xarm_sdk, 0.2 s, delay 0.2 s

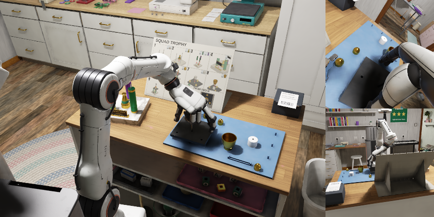R 536 -243 848, 0 -3 -100, -27 -96 3, 136, tips 21 -14 176, 33 144 178, 9 147 178, -14 57 94, -30 56 85. Base. Camera -438 -347 1650, 78 19 -59, 20 -98 -5
arm.set_servo_cartesian([535.9, -243.4, 847.7, 178.5, -0.5, -15.8])
arm.set_gripper_position(850)
arm.move_thumb(21.0, -14.0, 175.6)
arm.move_index(33.4, 144.2, 178.5)
arm.move_middle(9.1, 146.8, 178.0)
arm.move_ring(-13.9, 57.2, 94.0)
arm.move_little(-30.5, 55.9, 84.5)
base.move(0.0, 0.0, 0.0)

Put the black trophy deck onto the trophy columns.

arm.set_servo_cartesian([535.8, -243.7, 844.5, 178.4, -0.3, -15.5])
arm.move_thumb(21.1, -14.1, 175.6)
arm.move_index(33.6, 147.0, 177.5)
arm.move_middle(9.1, 146.9, 177.9)
arm.move_ring(-14.0, 57.4, 93.3)
arm.move_little(-30.0, 55.8, 84.8)
base.move(-0.2, 0.0, 0.0)
